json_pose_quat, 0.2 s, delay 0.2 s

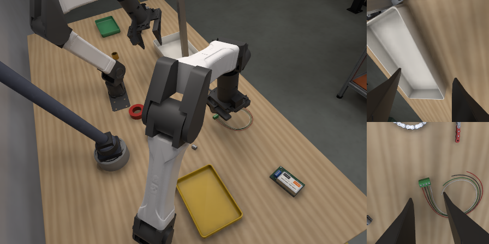R 367 19 912, 6 4 -100, 96 27 7, 44. L 243 364 978, 37 10 -92, -82 50 -28, 75. Camera 128 -466 1497, 15 62 -77, 94 -33 -8
{"right": {"position": [0.367, 0.019, 0.912], "rotation": [0.012, 0.603, 0.797, 0.033], "gripper": 0.044}, "left": {"position": [0.243, 0.364, 0.978], "rotation": [0.189, -0.500, 0.844, -0.051], "gripper": 0.075}}

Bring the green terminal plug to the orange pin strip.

{"right": {"position": [0.366, 0.025, 0.905], "rotation": [0.011, 0.604, 0.796, 0.030]}}
